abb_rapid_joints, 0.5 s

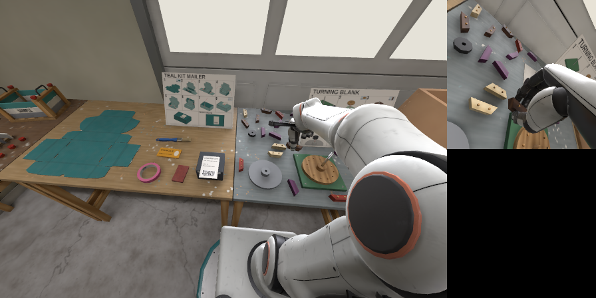R joints 11 -6 126 -35 32 14, 547 -132 86, -7 -18 -98, 96 -27 -2, 17, tips 22 47 176, 33 85 178, 9 85 178, -14 60 80, -31 59 72. Torso joints 410. Base. Camera 18 163 634, 65 6 -76, 9 -100 0
MoveAbsJ [10.5,-6.3,125.7,-35.2,31.9,13.9], vmax, fine, tool0;
g_MoveTo 17.1;
Set_thumb [21.6,46.7,176.2];
Set_index [33.4,85.4,177.6];
Set_middle [8.6,84.7,177.9];
Set_ring [-14.4,59.9,79.7];
Set_little [-31.1,59.5,72.2];
Set_torso [410.2];
Set_base [0.0,0.0,0.0];

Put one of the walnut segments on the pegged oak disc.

MoveAbsJ [24.7,-6.8,126.0,-0.8,26.0,-33.7], vmax, fine, tool0;
g_MoveTo 2.3;
Set_thumb [22.6,60.3,172.4];
Set_index [32.6,79.9,175.7];
Set_middle [8.2,77.9,175.0];
Set_ring [-14.8,60.4,79.5];
Set_little [-30.4,59.4,72.0];
